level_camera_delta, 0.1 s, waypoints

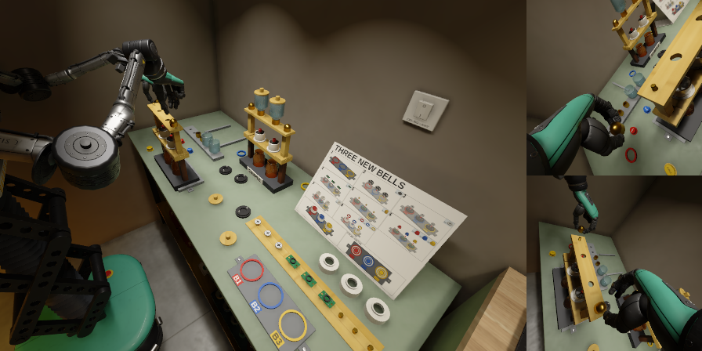R -304 337 774, 0 100 0, 16 -1 99, 31, tips 15 24 124, 24 70 125, 6 71 125, -10 40 66, -21 39 60. L -466 434 1058, 0 100 1, -98 1 -21, 19, tips 15 -27 124, 24 -61 125, 6 -62 125, -10 -42 56, -22 -41 51. Base. Camera 1443, 3 62 78, 100 -4 0

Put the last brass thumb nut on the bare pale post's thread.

R500500500500500500501t500499500i500500500m500500500r500500500l500500500 L515434459500507500485t501488497i500504498m499506498r500500500l500500500 B500500500
